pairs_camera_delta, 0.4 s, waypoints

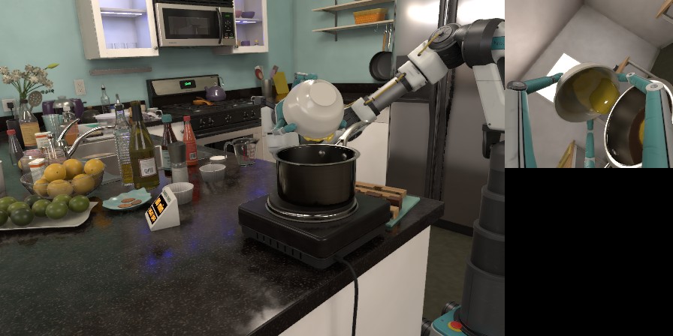R 126 -119 722, 21 7 -98, 9 99 9, 107, tips 0 -59 198, 50 31 199, -52 34 199. Base. Camera 371, -5 -96 -28

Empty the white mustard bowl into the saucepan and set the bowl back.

position x=+0 y=-1 z=+0 grip=-15 thumb thumb_x=+0 thumb_y=+36 thumb_z=-4 index index_x=-47 index_y=-29 index_z=-10 middle middle_x=+49 middle_y=-30 middle_z=-10 | base forward=+0 left=+0 turn_left=+0.0
